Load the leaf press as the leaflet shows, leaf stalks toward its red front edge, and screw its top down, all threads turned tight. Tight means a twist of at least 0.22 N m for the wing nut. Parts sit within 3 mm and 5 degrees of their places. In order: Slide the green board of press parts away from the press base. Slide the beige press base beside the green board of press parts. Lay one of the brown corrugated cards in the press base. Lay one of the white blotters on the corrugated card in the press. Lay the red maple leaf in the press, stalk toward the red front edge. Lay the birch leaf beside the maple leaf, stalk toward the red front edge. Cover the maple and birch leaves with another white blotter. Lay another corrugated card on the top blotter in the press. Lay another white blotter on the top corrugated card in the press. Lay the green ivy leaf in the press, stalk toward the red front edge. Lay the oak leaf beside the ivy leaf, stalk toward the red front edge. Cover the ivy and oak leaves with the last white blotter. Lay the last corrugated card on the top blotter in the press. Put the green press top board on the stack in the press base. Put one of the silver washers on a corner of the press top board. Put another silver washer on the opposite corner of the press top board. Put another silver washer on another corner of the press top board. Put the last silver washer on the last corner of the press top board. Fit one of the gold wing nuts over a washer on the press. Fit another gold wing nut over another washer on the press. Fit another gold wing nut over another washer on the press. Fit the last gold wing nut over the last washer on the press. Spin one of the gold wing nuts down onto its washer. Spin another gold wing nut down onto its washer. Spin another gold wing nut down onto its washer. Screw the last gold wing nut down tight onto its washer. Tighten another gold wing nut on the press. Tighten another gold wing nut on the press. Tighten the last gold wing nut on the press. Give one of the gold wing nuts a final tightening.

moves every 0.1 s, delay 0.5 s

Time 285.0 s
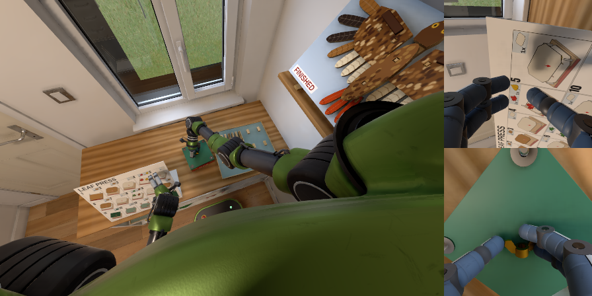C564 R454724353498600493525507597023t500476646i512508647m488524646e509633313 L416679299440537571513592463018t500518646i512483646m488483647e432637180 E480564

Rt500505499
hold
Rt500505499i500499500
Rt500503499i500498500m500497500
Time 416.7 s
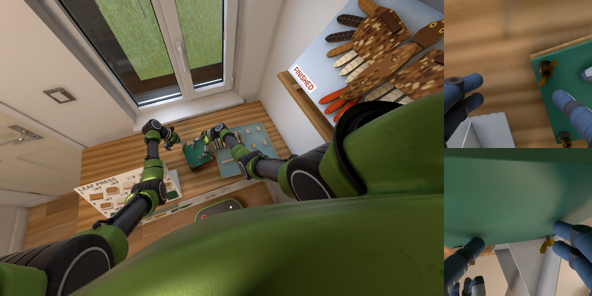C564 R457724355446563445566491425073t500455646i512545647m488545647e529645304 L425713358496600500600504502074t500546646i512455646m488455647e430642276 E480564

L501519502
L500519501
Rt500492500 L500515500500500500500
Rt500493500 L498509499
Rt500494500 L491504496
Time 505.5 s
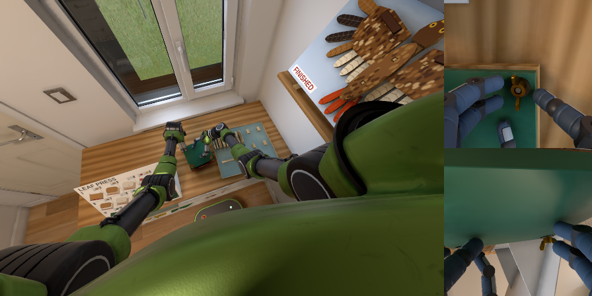C564 R457724355445562444566490425074t500454645i512545647m488545647e529644305 L435724363509596472472529591030t500524646i512477646m488477646e438640281 E480564

L498464503500478498500
L497469503500466497500
Rt500497501 L497476503499460496500
L497483503499458496500
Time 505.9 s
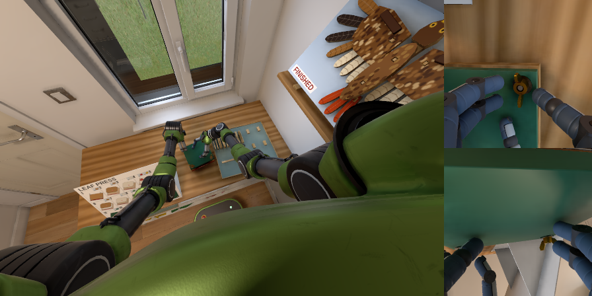C564 R457724355445562444566490425074t500454645i512545647m488545647e529644305 L435718363509596473471529591030t500524646i512477646m488477647e438641279 E480564

L497489503499458496500
Ri500485499 L497493502499457496500
L498496502499457496500
Rt500497500 L499498501499457496500
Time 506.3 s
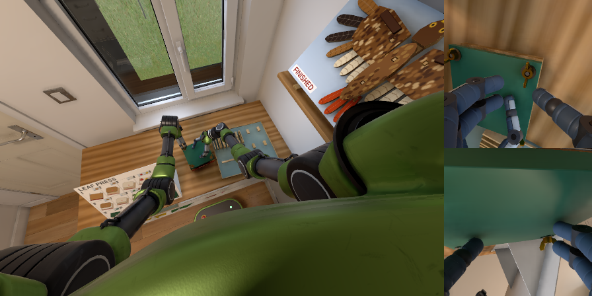C564 R457724355445562444566490425074t500454645i512545647m488545647e529644305 L434709364520595477445530578030t500524646i512477646m488477647e438642278 E480564

L499499501499458496500
L499500501499458497500
L499501501499458497500
L500501501499458497500
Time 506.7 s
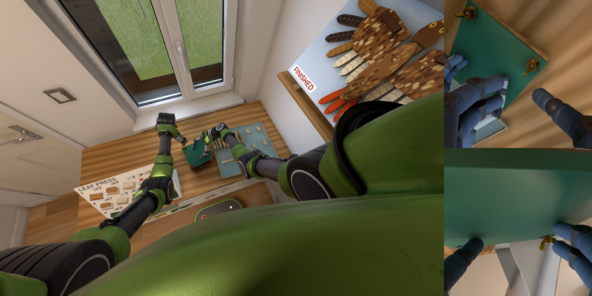C564 R457724355445562444565491425074t500454646i512545647m488545647e529644305 L434706365533594490416534543030t500524646i512477646m488477647e437642278 E480564

Rt500498500 L500502501499458497500
L500502501499458497500
L500502501499458497500
L500502501499458498500
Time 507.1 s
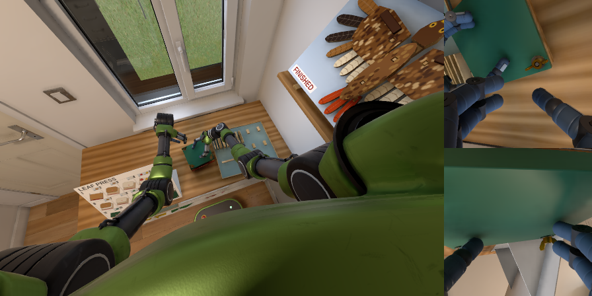C564 R458724355445562444565491425074t500454646i512545647m488545647e529644305 L434705366538592507407538498030t500524646i512477646m488477647e437642276 E480564

L500501501498458498500
L500502500498457498500
L500502500498457498500
L501504499497457498500
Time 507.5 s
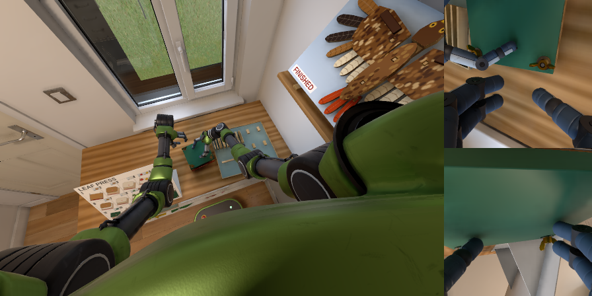C564 R458724355445562444565490425074t500454645i512545647m488545647e529644305 L434706366532591526424541450030t500524646i512477646m488477647e437643275 E480564

L501505499497458498500
L501508498496458499500
L500511496495458499500
L500517493493458499500
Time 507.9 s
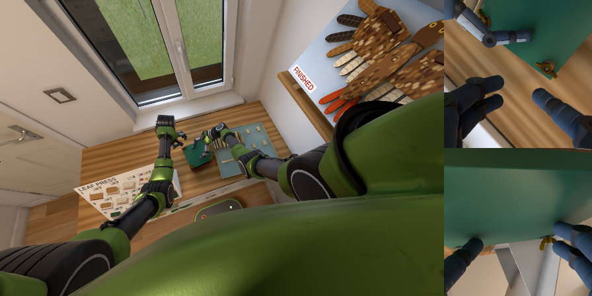C564 R457724355445562444565490425074t500454645i512545647m488545647e529644305 L434706366520591536453541422030t500524646i512477646m488477647e437643274 E480564

Ri500486499 L501524490491458499500
L501525489492466499500
L500518492495479499500
Rt500499501 L500508497498491500500
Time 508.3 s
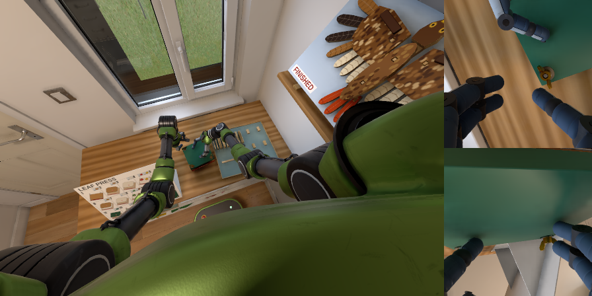C564 R457724355445562444565490425074t500454645i512545647m488545647e529644305 L434709365500593537502537407030t500524646i512477646m488477647e438643275 E480564

hold
hold
hold
Rt500498500 L500504501500495499500
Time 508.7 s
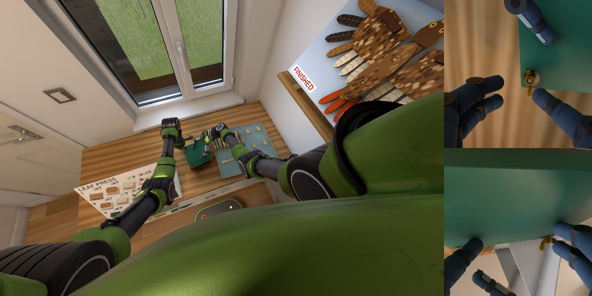C564 R457724355445562444565491425074t500454645i512545646m488545647e529644305 L434716362489595528535530411030t500524646i512477646m488477647e438642278 E480564

L500507500500491499500
Ri500485500 L500511500500490499500
L500514500500493500500
L500516500500496500500
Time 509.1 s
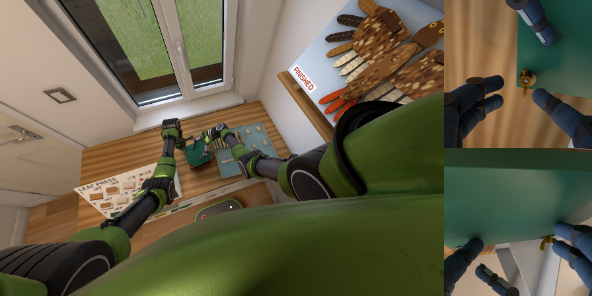C564 R457724355445562445565491425074t500454646i512545646m488545647e529644305 L434716362488595527536530412030t500524646i512477646m488477647e438642278 E480564

L500517500
L499513500
hold
L499502501
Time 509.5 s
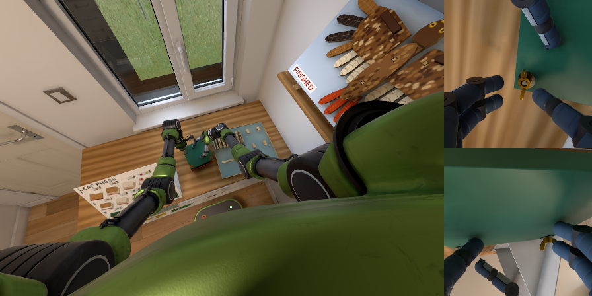C564 R457724355445562444565491425074t500454645i512545646m488545647e529644305 L434719362487596526544529415030t500524646i512477646m488477647e438641278 E480564

hold
Lt500501500
hold
L499502501t500496500i500504500m500506499
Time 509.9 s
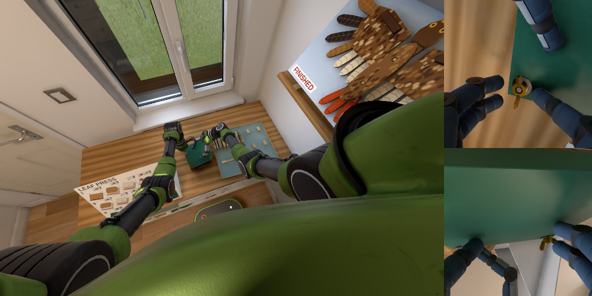C564 R457724355445562444566491425074t500454645i512545647m488545647e529644305 L434723362486596526546529416029t500523645i512477646m488477647e438640280 E480564

L499503501500501500500
Li500504500
Ri500486500 Lt500496500i500504500m500505500
Lt500496500i500504500m500504500
Li500504500m500504500
Lt500496500i500504500m500504500
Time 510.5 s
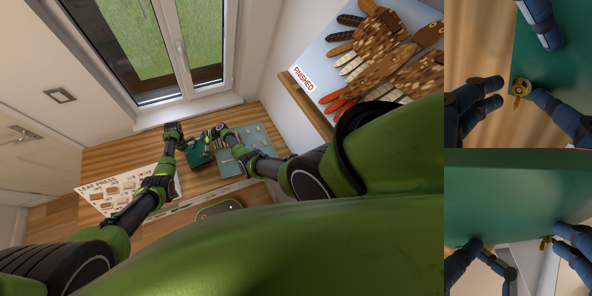C564 R457724355445563444566490425074t500454645i512545647m488545647e529644305 L434723362486596526546529416024t500521645i512479646m488481646e438640280 E480564

Rt500499501 L500501501t500501500i500504500m500504500
Li500504500m500504500
Lt500502500i500504500m500504500
Rt500499500 Li500504500m500504500
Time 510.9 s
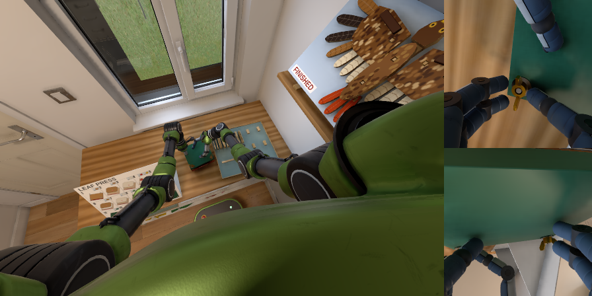C564 R457724355445562444566490425074t500454645i512545647m488545647e529644305 L434724362487596526545529416014t500516645i512483646m488485646e438640280 E480564

Li500504500m500504500
Li500504500m500505500
Li500505500m500499500
Rt500498500 L500501500500504500500t500496499i500503498m500504498
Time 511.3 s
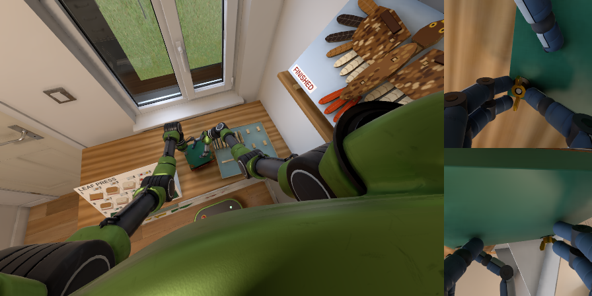C564 R457724355445563444565491425074t500454646i512545647m488545647e529644305 L434724362487596526545529416011t500516645i512487646m488489646e438640280 E480564

L499501500500512500500t500485494i500511495m500512494
Ri500485499 L499501500500520500500t500475487i500519490m500520489
L499501500500524500500t500478488m500519490
L499500501500525500500t500478489m500517491
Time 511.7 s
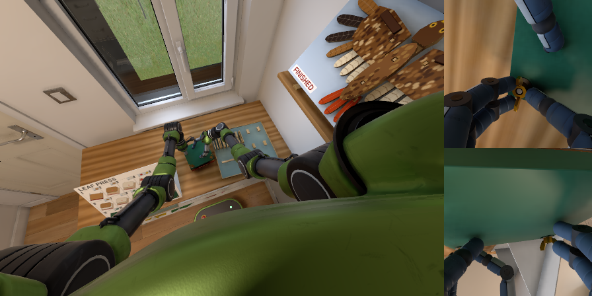C564 R458724355445563444566490425074t500454645i512545647m488545647e529644305 L434724362487596526545529416008t500517645i512491647m488492647e438640280 E480564

L498500501500525500500t500478489i500522489m500517492
L498500501500525500500t500475486i500525486m500518490
L499501501500525500500t500477488i500526486m500517491
Rt500499501 L500501502500526501500t500479489i500527484
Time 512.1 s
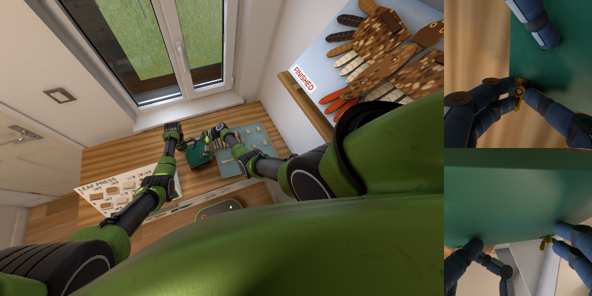C564 R457724355445562444566490425074t500454645i512545647m488545647e529644305 L434724362492596528529529409004t500514644i512491646m488495645e438640280 E480564

L500502502500526501500i500526486m500518490
L500502502501526500500
L500502502501526500500
Ri500486500 L500502502501526500500
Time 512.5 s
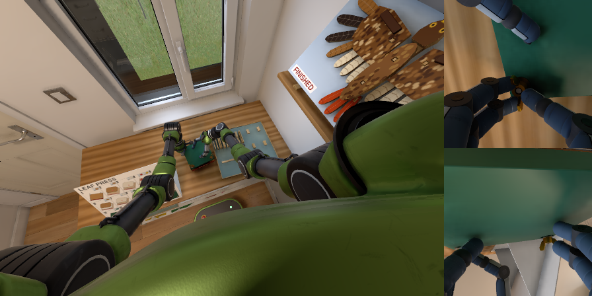C564 R458724355445563444566490425074t500454645i512545646m488545647e529644305 L433723362499596529506529404000t500509641i512489647m488497645e438640281 E480564

L500502502501526500500
L500502502501526500500
L500502502501526500500
L500502502501526500500
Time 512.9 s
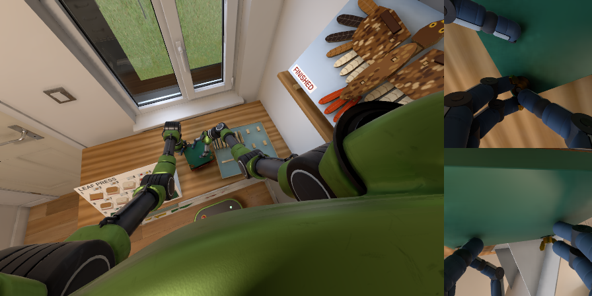C564 R458724355445563444565491425074t500454646i512545646m488545647e529644305 L433723362508596527475529408000t500509641i512489648m488498645e438640281 E480564

L500502502501526500500
L501502502501526500500
L501502502501526500500
L501502502501526500500
